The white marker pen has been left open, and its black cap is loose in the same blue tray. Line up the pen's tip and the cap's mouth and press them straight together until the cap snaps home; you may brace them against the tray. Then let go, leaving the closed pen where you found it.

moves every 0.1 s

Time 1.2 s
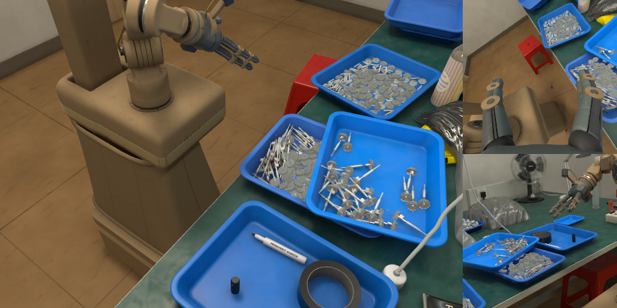C545 R500594424559553561553532422106t500437622i510562623m490562623e450562440

R500500499
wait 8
R500501497
R500502490499504501500t500506500i500494500m500494500
R499504480499508502500t500512500i500489500m500489500
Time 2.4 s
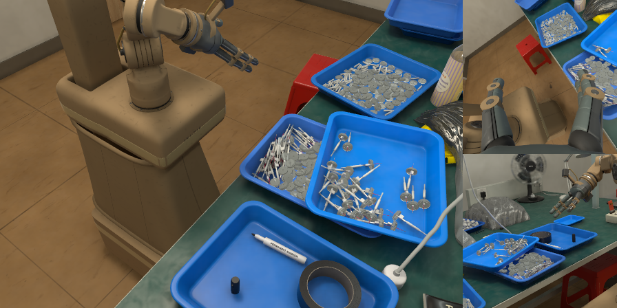C545 R500594421560554559550532419105t500440623i510559624m490559624e450562439

R498508471498512503500t500511500i500489500m500489500
R498511463497515503500t500510499i500490499m500490499
R498513458496516503500t500507500i500490499m500490499
R498514455496517504500t500506499i500489495m500489495
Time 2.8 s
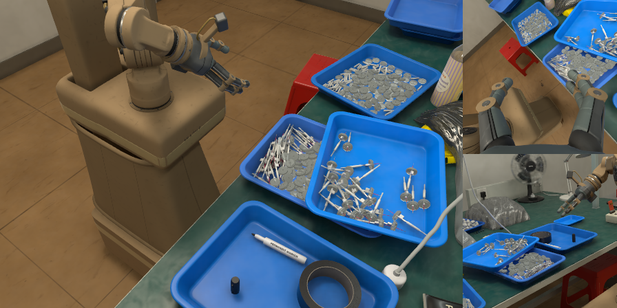C545 R499599405569559542530530409078t500452622i510545623m490545623e450564434

R497516454497518504500t500505500i500488491m500488491
R497518453496518504500t500506497i500487487m500487487
R497519453496518504500t500507494i500489490m500489490
R497520453496518504500t500508491i500490494m500490494
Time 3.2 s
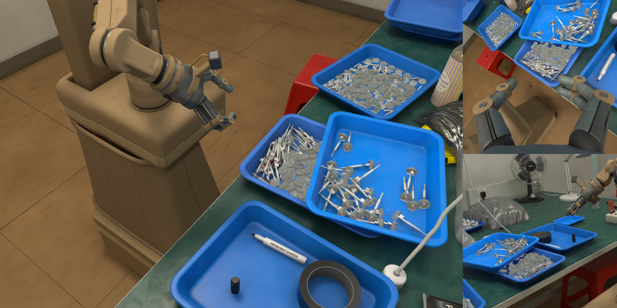C545 R498607384573565521504527404054t500460619i510529610m490529610e449568426

R497521453496518504500t500510488i500491498m500491498
R497521454496518504500t500510491i500494499m500494499
R498521455496519504500t500508495
R498522456495519504500t500506498
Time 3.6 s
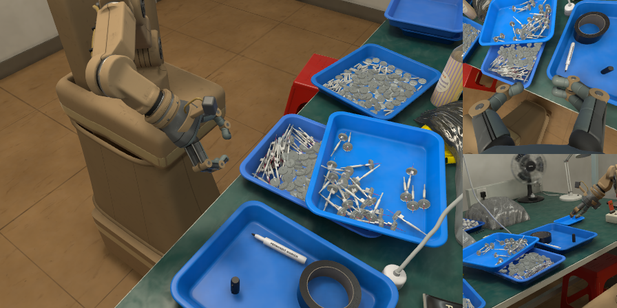C545 R497617364572570498477521405036t500472608i510522609m490522609e450573419

R499522457495518505500t500506500
R499522458496518505500t500505500
R500522460496518504500
R500522463496518504500
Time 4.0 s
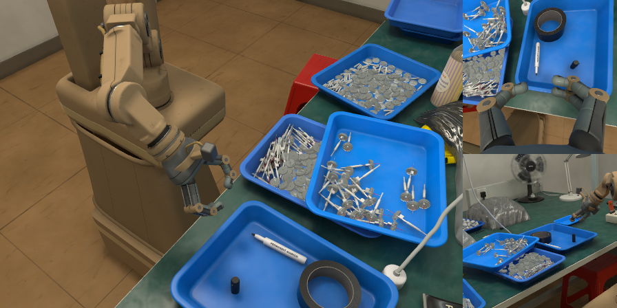C545 R496626347564573477452514413031t500477608i510522609m490522609e451580413

R501521466496518504500
R502520468495518504500
R503519471495518504500
R504518475496517504500
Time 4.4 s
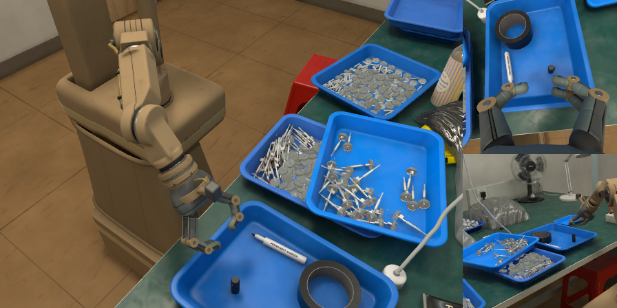C545 R496635333551575458431507428030t500477608i510522609m490522609e455586409

R504515480497515504500
R504513485497513503500
R503509490497510502500
R503506493498507502500
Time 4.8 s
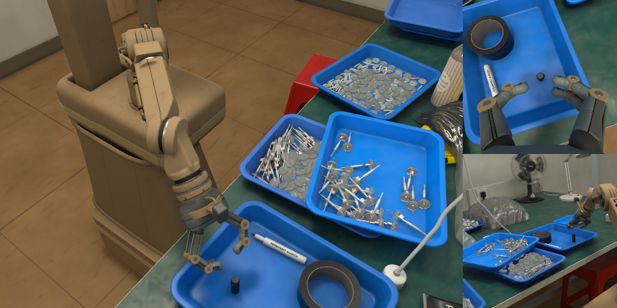C545 R498640327540575447419501441030t500477608i510522609m490522609e459590408

R502503496499504501500
R501502498
R500501499500501500500
hold
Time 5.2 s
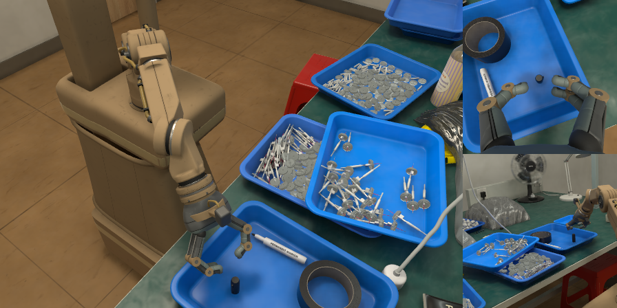C545 R498641326538575446418500443030t500477608i510522609m490522609e461591408

hold
R502506498
R504512496
R504517494500500501500
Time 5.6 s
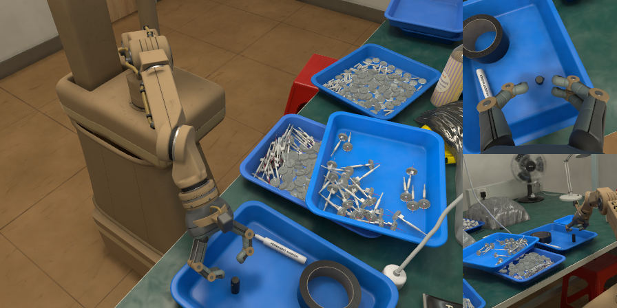C545 R499644325538575446418500443030t500477608i510522609m490522609e461593407

R504519494
R504519495
R503516496
R501513497
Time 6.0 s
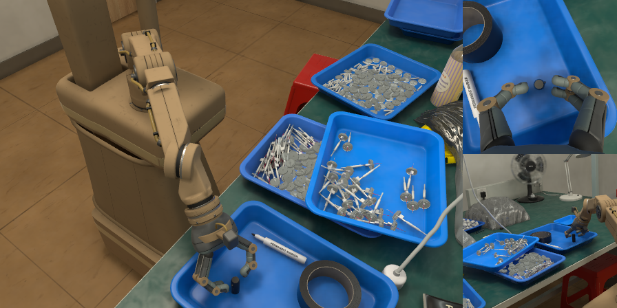C545 R500652323537575446418500443030t500477608i510522609m490522609e463600404

R501510498
hold
R500502499
hold
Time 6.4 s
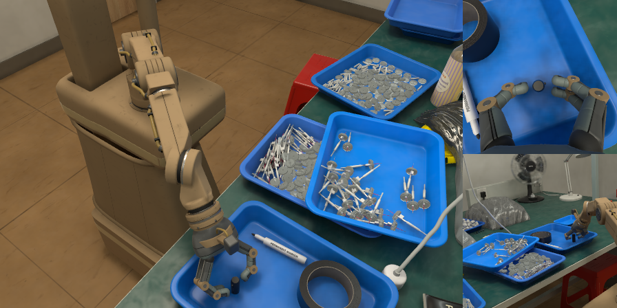C545 R501654323537575446418500443030t500477608i510522609m490522609e463602404

R500500500
hold
hold
Rt500501500i500497500m500497500
Rt500503500i500495500m500495500
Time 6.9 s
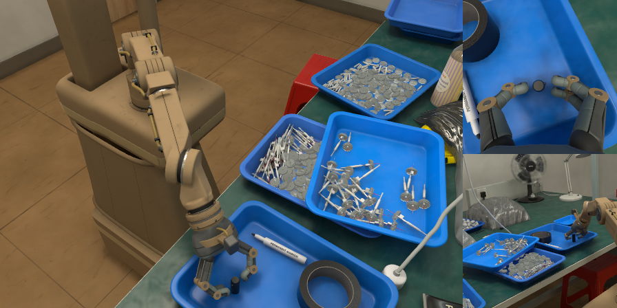C545 R501654323537575446418500443029t500478608i510521609m490521609e463602404

Rt500504500
Rt500504500i500495500m500495500
Rt500503500i500495500m500495500
Rt500503500i500495500m500495500
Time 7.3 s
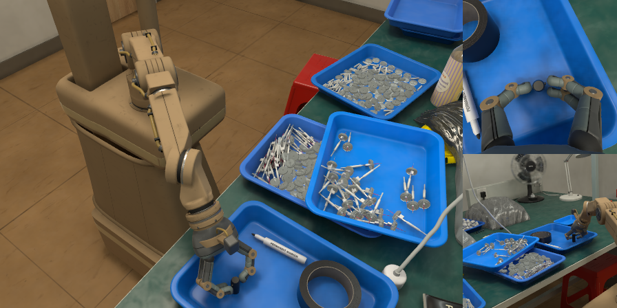C545 R501654323537575446418500443019t500482608i510515609m490515609e463602404

Rt500503500i500495500m500495500
Rt500504500i500495500m500495500
Rt500504500i500495500m500495500
Rt500499500i500501500m500495500
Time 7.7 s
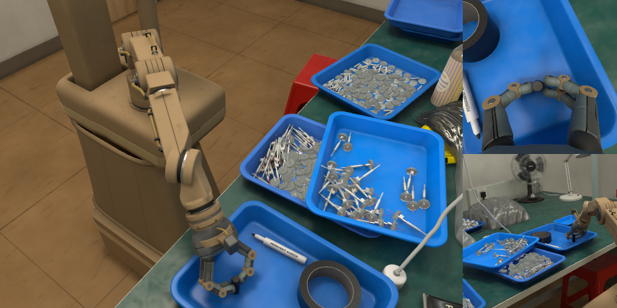C545 R501654323537575446418500443012t500485609i510511610m490510609e463602404

Ri500501499m500495500
Rt500502498i500498498m500499499
Rt500504498i500497499
R502498501501498500500
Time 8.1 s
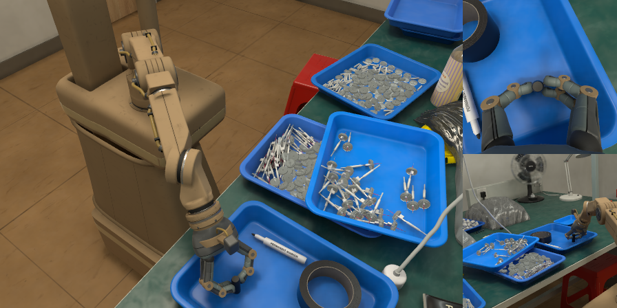C545 R501654323537575446418500443011t500485608i510512609m490509609e463602404

R503496502501496500500
R505496504500494500500i500497499
R507498506500493500500t500502500m500498499
R506501505501494501500
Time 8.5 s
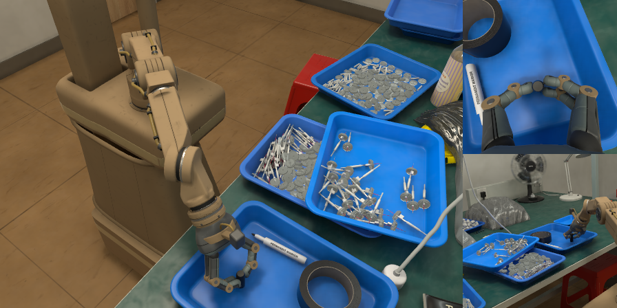C545 R503652325542576450423500436011t500485608i510511609m490510609e463602404

R504503504501495501500
R500503504502497501500
R497503505503499502500
R495502506504500503500
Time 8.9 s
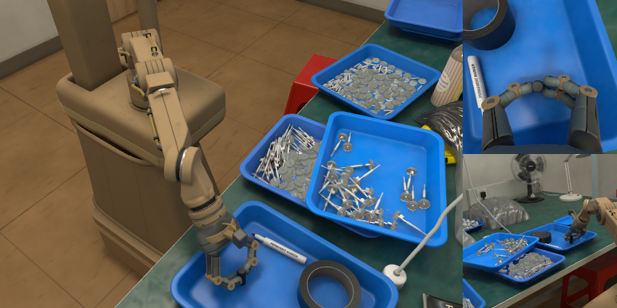C545 R503654327541579454425500433011t500485609i510511609m490509609e463603403

R494501506504500504500
R493502507504500504500
R493503508505500504500
R494504507504500504500
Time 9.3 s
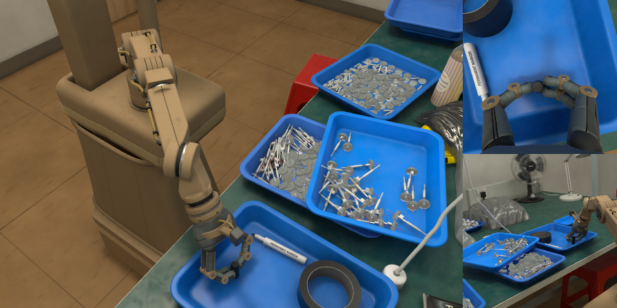C545 R500655331536584459425500433011t500485609i510511609m490509609e463601404

R495504506503500503500
R495505505503500502500
R496506504503500502500
R498505503502500502500
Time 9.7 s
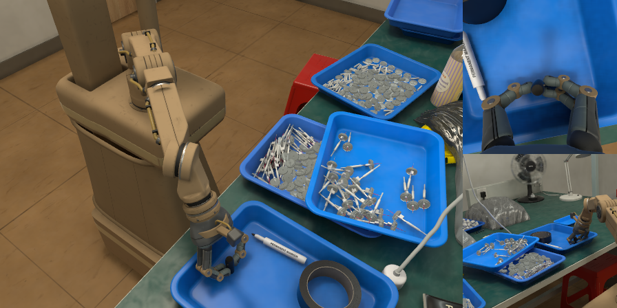C545 R498657333534586463425500433011t500485609i510511609m490509609e462600404

R499503501502500502500
R499502500
hold
hold
hold
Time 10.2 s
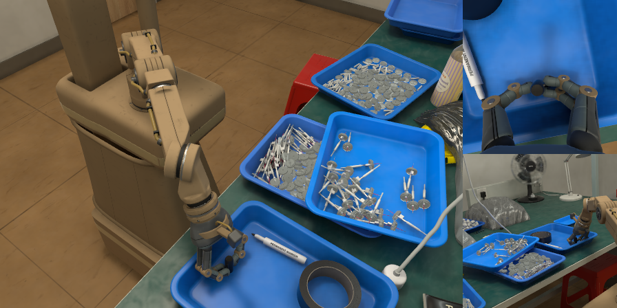C545 R498657333532587464425500433011t500485609i510511609m490509609e463602404

hold
R501501499
hold
hold
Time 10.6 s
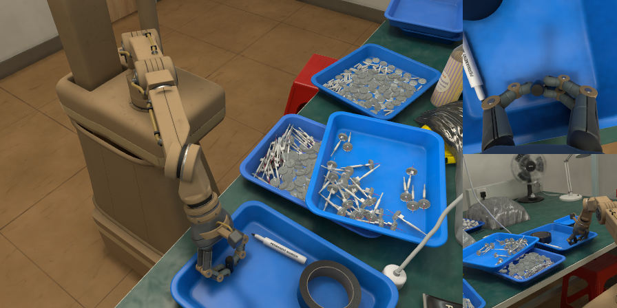C545 R498657333532587464425500433011t500485609i510511609m490509609e463602404

hold
Rt500501499i500498499m500499500
Rt500500501i500499500m500499500
Rt500499500i500501500m500501500
Rt500498500i500502500m500502500
Rt500497500i500503500m500503500
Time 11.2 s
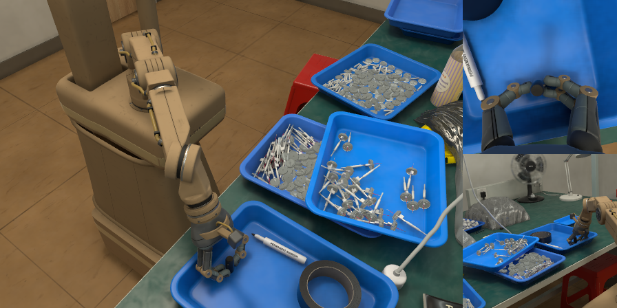C545 R498657333532587464425500433013t500484609i510512609m490509609e463602404

Rt500497500i500503500m500504500
Rt500494500i500507500m500510500
Rt500497500
hold
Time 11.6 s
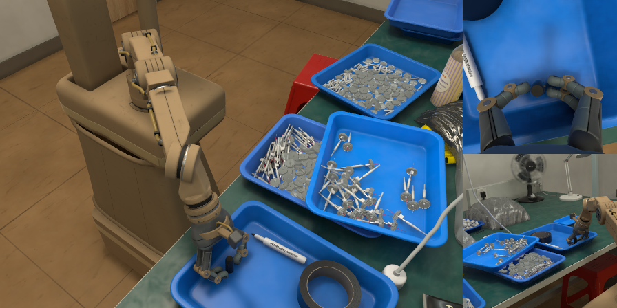C545 R498657333532587464425500433024t500479609i510518609m490517609e463602404

Rm500505501
hold
hold
Rm500502501
hold
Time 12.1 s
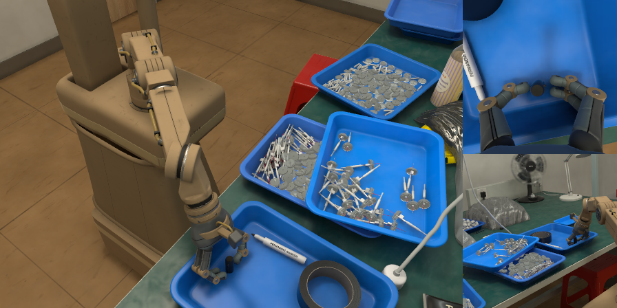C545 R498657333532587464425500433027t500479609i510520609m490520609e463602404

R499499500500496500500
R496498503500490500500
R493497505500486500500t500500499m500500501
R493496505500484500500m500499500
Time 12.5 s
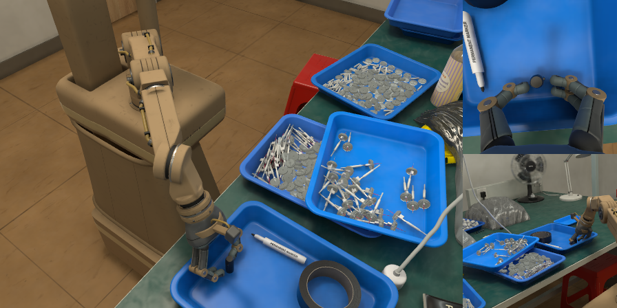C545 R496656334537587469437500423027t500479608i510520609m490522610e461602403

R493497505500487500500
R493499506m500499499
R491500507
R489500509
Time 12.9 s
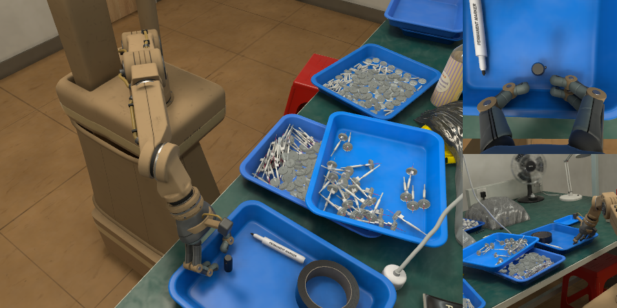C545 R493656337540587472444500417027t500479608i510520609m490520609e458598404

R486500511
R484500512
R484500513
R484500513
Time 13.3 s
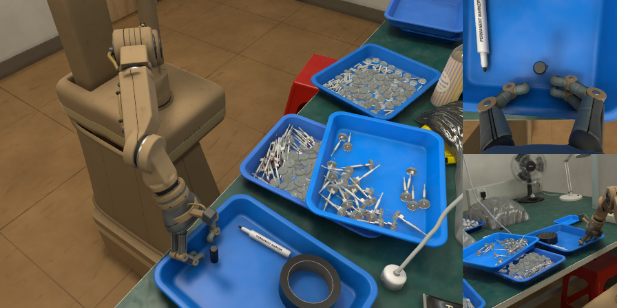C545 R486656343540587472443500418027t500479608i510520609m490520609e455589407

R485500512
R487501510
R489501508
R491500507t500500501
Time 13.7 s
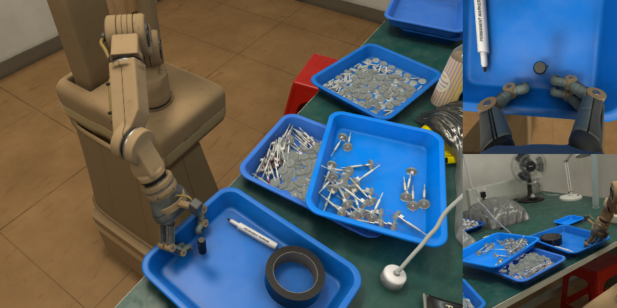C545 R480656347540587472443500418027t500479608i510520609m490520609e452583410

R494500504
hold
Rt500501500
R500500500
hold
R501500499502502501500
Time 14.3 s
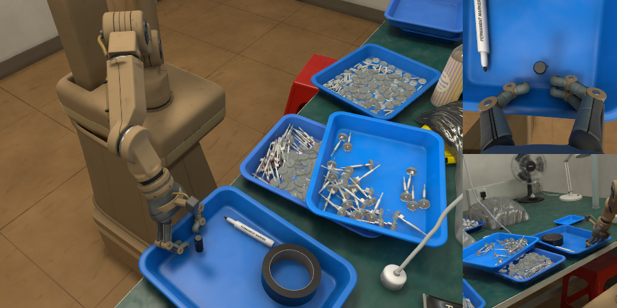C545 R479656348540587472443500418026t500479609i510520609m490520609e451582411

R503499498504506504500
R505498496506510507500
R506497495508512509500
R506497494508513509500
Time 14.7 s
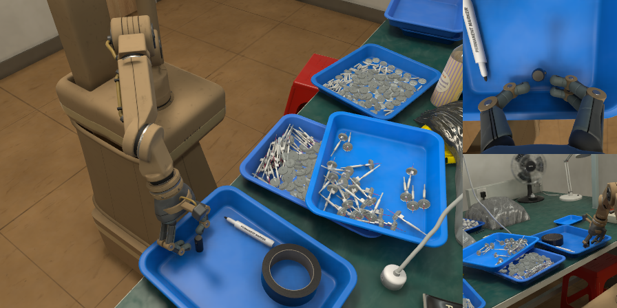C545 R481655347528593476433501426026t500479609i510520609m490520609e455585409

R506498494507512508500
R506499494506510506500
R506499494504506504500
R504499496502503502500
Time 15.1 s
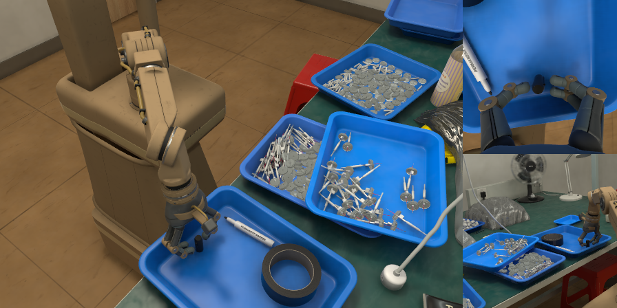C545 R483654344516597481423500436026t500479609i510520609m490520609e460594406

R502500498
hold
hold
Rt500503500i500497500m500497500
Rt500505500i500495500m500495500
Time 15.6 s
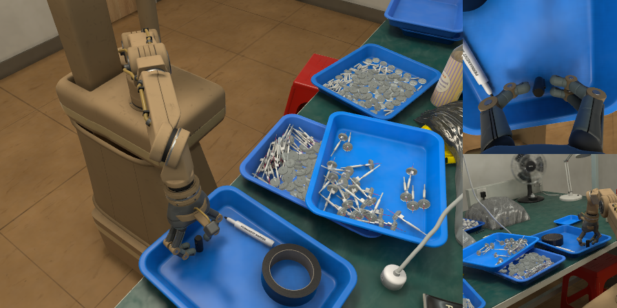C545 R484654344515597482422500437025t500480609i510519609m490520609e460596405

Ri500495500
R500500500i500495500m500495500
Rt500503500i500495500m500495500
Ri500495500m500495500
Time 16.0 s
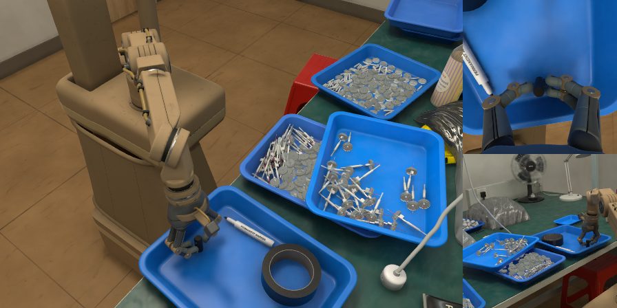C545 R484654344515597482422500437015t500484609i510514609m490514609e460596405

Rt500503499i500495500m500495500
Rt500504499i500495500m500495500
Rt500502500i500495500m500497500
Rt500499500i500495500m500500499
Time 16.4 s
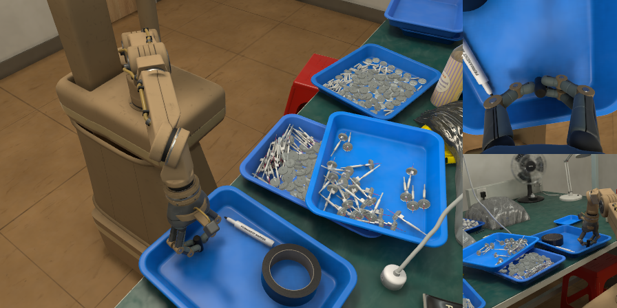C545 R484654344515597482422500437008t500487609i510508610m490511610e460596405

Rt500500499i500499499m500499499
Rt500503498i500499499m500497499
R500500499499500500500
R501499498494500495500
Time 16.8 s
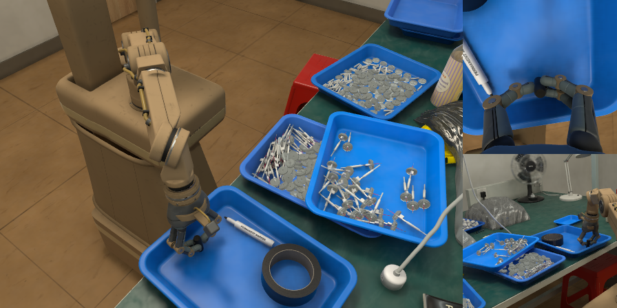C545 R484654344515597481422500437008t500487608i510507609m490510610e460595405

R502498498488500490500i500499499
R502498497485500488500
R503498495485500487500
R504500494485500487500
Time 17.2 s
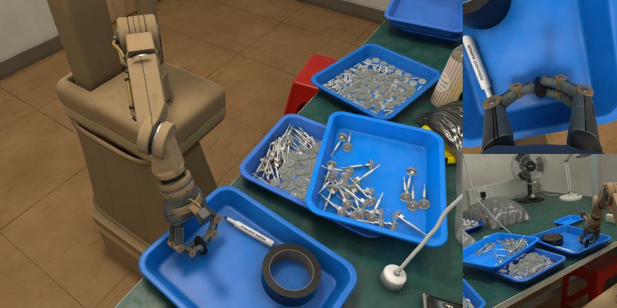C545 R485653342531587463423501437008t500487608i510508609m490511610e456583411

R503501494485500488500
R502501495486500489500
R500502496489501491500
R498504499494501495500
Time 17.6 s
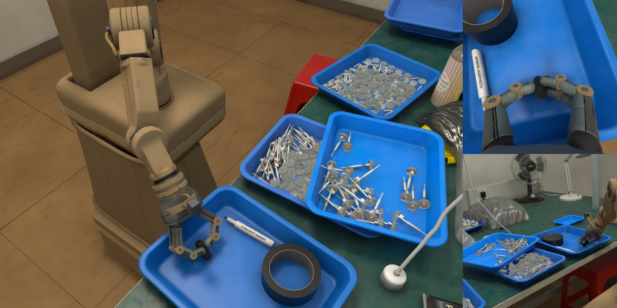C545 R486654340544572447422500437007t500487608i510507609m490511610e453581412

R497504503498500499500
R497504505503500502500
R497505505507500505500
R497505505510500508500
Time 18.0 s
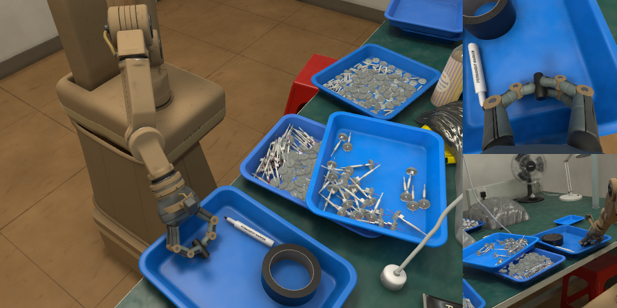C545 R485655342542575449422500437007t500487608i510507608m490511611e453581412

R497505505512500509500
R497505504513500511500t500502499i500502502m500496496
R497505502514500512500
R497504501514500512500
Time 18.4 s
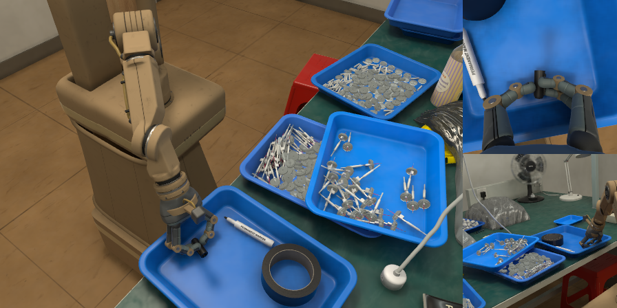C545 R483657344530589464423500437006t500487608i510504605m490511610e456583411

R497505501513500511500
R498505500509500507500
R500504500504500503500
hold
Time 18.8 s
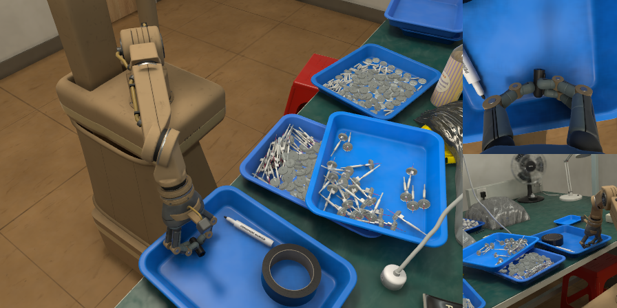C545 R482657345520595476422500437006t500486608i510503603m490510609e458589408

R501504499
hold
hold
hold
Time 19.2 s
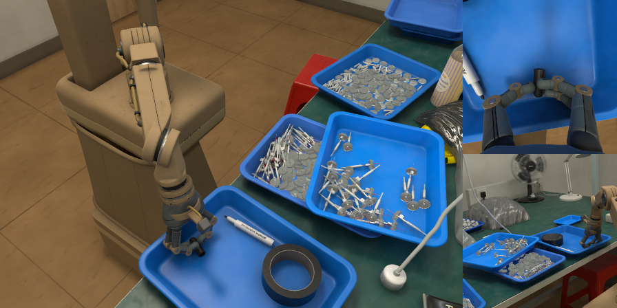C545 R482657345519595476422500437006t500486608i510503603m490510609e458589408

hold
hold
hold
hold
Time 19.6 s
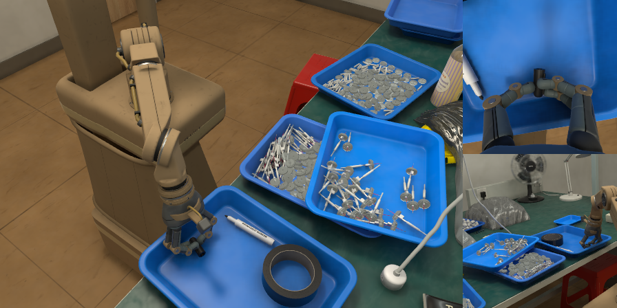C545 R482657345519595476422500437006t500486608i510503603m490510609e458589408

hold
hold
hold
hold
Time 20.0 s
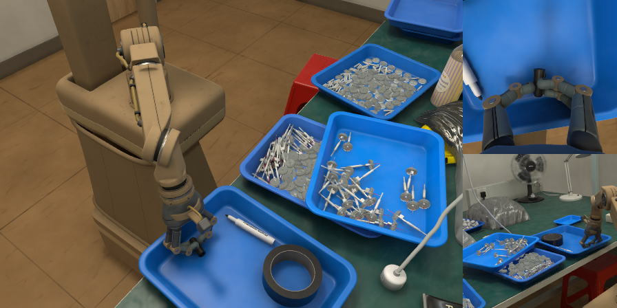C545 R482657345519595476422500437006t500486608i510503603m490510609e458589408

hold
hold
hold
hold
